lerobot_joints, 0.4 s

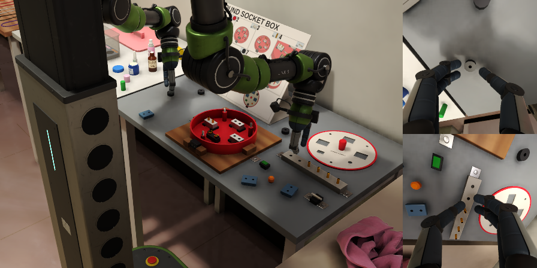R joints 1 -1 81 -12 -106 -27, 423 -234 74, 18 10 -98, 89 42 20, 15, tips 0 -17 145, 12 15 147, -12 15 146. L joints 24 3 70 21 -102 36, 393 324 39, 3 6 -100, -49 -87 -7, 33, tips 0 26 146, 12 -24 147, -12 -24 147. Torso joints 816. Base. Camera -493 -922 836, 53 65 -55, 77 -63 1
{"right_j1.pos": 0.9, "right_j2.pos": -0.7, "right_j3.pos": 80.9, "right_j4.pos": -12.1, "right_j5.pos": -105.6, "right_j6.pos": -27.0, "right_grip.pos": 12, "right_thumb_x.pos": 0.0, "right_thumb_y.pos": -16.9, "right_thumb_z.pos": 145.4, "right_index_x.pos": 11.5, "right_index_y.pos": 15.3, "right_index_z.pos": 146.9, "right_middle_x.pos": -11.5, "right_middle_y.pos": 15.3, "right_middle_z.pos": 146.4, "left_j1.pos": 24.0, "left_j2.pos": 2.9, "left_j3.pos": 69.7, "left_j4.pos": 21.1, "left_j5.pos": -102.1, "left_j6.pos": 35.7, "left_grip.pos": 26, "left_thumb_x.pos": 0.0, "left_thumb_y.pos": 25.5, "left_thumb_z.pos": 145.5, "left_index_x.pos": 11.5, "left_index_y.pos": -24.0, "left_index_z.pos": 147.0, "left_middle_x.pos": -11.5, "left_middle_y.pos": -24.5, "left_middle_z.pos": 146.7, "t1.pos": 816.3, "forward.pos": 0.0, "left.pos": 0.0, "turn_left.pos": 0.0}

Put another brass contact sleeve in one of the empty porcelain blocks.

{"right_j1.pos": 6.1, "right_j2.pos": 3.3, "right_j3.pos": 73.4, "right_j4.pos": -18.2, "right_j5.pos": -101.2, "right_j6.pos": -36.5, "right_grip.pos": 12, "right_thumb_x.pos": 0.0, "right_thumb_y.pos": -17.0, "right_thumb_z.pos": 145.4, "right_index_x.pos": 11.5, "right_index_y.pos": 15.2, "right_index_z.pos": 146.9, "right_middle_x.pos": -11.5, "right_middle_y.pos": 15.4, "right_middle_z.pos": 146.3, "left_j1.pos": 24.1, "left_j2.pos": 2.8, "left_j3.pos": 69.8, "left_j4.pos": 21.1, "left_j5.pos": -102.2, "left_j6.pos": 35.7, "left_grip.pos": 26, "left_thumb_x.pos": 0.0, "left_thumb_y.pos": 25.6, "left_thumb_z.pos": 145.5, "left_index_x.pos": 11.5, "left_index_y.pos": -24.1, "left_index_z.pos": 147.0, "left_middle_x.pos": -11.5, "left_middle_y.pos": -24.0, "left_middle_z.pos": 146.7, "t1.pos": 816.3, "forward.pos": 0.0, "left.pos": 0.0, "turn_left.pos": 0.0}
